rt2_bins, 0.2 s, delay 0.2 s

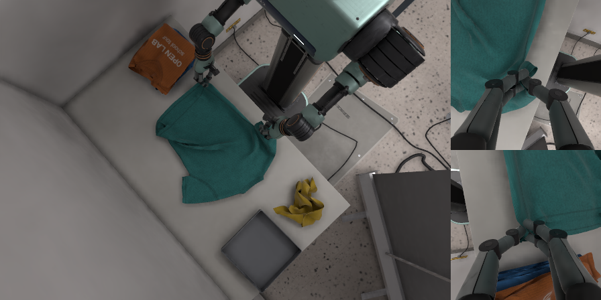R 273 -178 59, 25 27 -93, 97 -1 25, 0, tips 0 -8 146, 12 3 148, -12 3 146. L 230 125 92, 16 -37 -92, -95 -31 -4, 0, tips 0 2 145, 12 -3 148, -12 -7 147. Base. Camera 496 179 1322, -7 -7 -99, -74 67 0

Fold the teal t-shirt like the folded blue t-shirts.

0 135 127 135 126 141 126 254 128 128 128 128 128 128 128 128 128 147 127 137 129 131 108 255 128 131 130 128 126 129 128 126 128 128 128 128
